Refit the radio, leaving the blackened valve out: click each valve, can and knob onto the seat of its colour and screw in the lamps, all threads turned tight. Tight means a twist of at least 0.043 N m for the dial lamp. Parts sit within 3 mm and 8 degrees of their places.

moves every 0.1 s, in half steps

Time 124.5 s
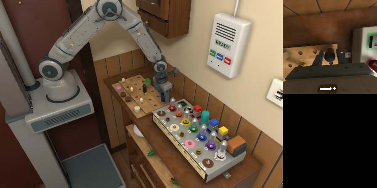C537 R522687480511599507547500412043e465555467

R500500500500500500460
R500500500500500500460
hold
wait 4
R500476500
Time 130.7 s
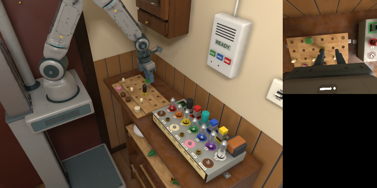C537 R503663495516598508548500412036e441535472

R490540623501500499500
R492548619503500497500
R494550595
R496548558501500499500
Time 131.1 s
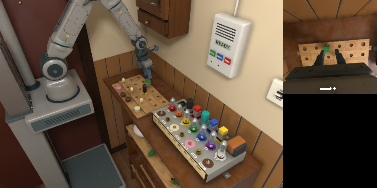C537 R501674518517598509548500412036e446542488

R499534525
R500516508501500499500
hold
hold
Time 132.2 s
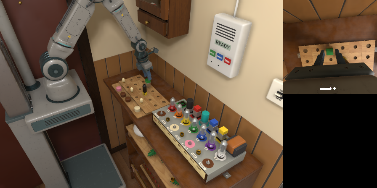C537 R501677519518598509548500412036e448545491

R500530500
R501558499
R503562500
R500548500
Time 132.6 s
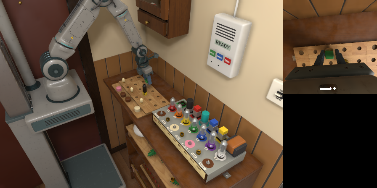C537 R501686519517598509548500412036e454550494

R499526499
R500508500
hold
R500500500500500500464
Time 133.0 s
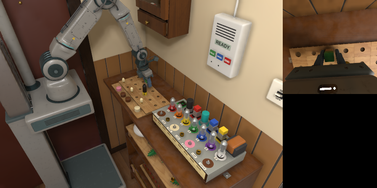C537 R501690519518598509548500412036e456553495

R500500500
hold
hold
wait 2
R500480500
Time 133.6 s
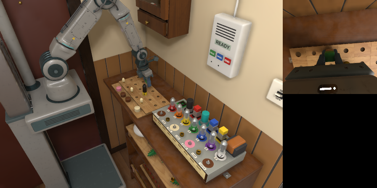C537 R501690519517598509548500412025e456553495

R502456496
R507436475
R512432448
R524450416
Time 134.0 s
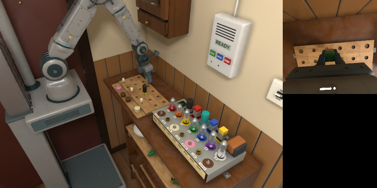C537 R502678514518598509548500412025e450545488

R533472391
R542488380
R549490382
R557486391
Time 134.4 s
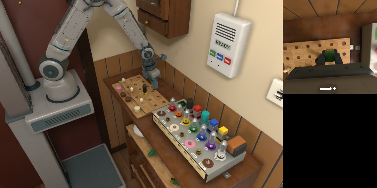C537 R511673490517598510548500412025e453543469

R568480397
R581474407
R589468416
R591468425
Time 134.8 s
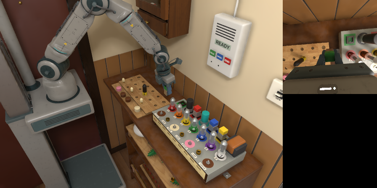C537 R526669471517598510548501412025e457547455

R588472430
R569488448
R544504468
R520506487
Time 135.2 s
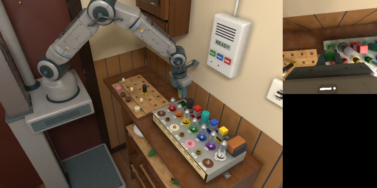C537 R543665458517598510548501412025e462554449

hold
hold
R499500501
hold
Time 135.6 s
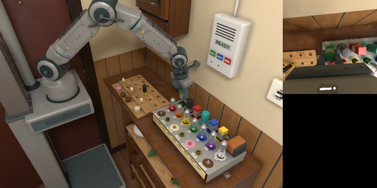C537 R544666457517598510548500412025e463554449

hold
R500518500
R500536500
R500536500
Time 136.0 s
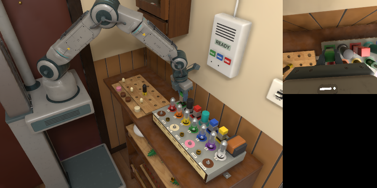C537 R544670457517598510548501412025e464556449

R500524500
R500522500
R500530500
R500534500
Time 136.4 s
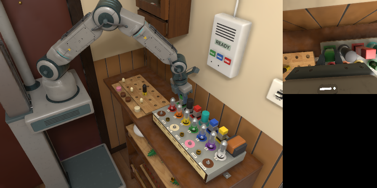C537 R544674457518598510548500412025e466559449

R500540500
R501544499
hold
hold
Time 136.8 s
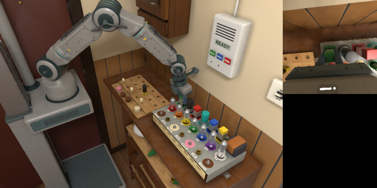C537 R544675458519598511547500412026e467559448

hold
R500524500
R500512500
R499502499
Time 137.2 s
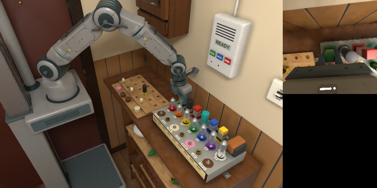C537 R544675458519598510547500412025e466559448

R499496499
R499494499
hold
hold
R500494500500500503510
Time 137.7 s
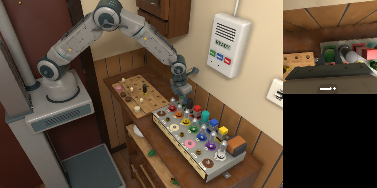C537 R544675458519598510547500412025e466559448

hold
hold
hold
R499490499
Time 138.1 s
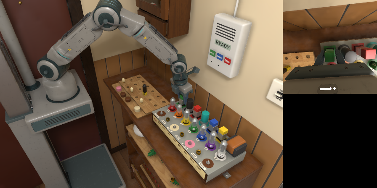C537 R544674458518598510547501412035e466558448

R499468499
R492438497500506500500
R476412492500514500500
R452420486499526501500
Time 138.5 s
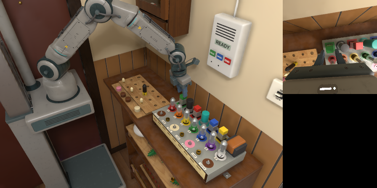C537 R541659456518598509541500409035e460551450

R426458481499538501500
R405498497500546500510
R393522522500548500500
R387532546500548500500
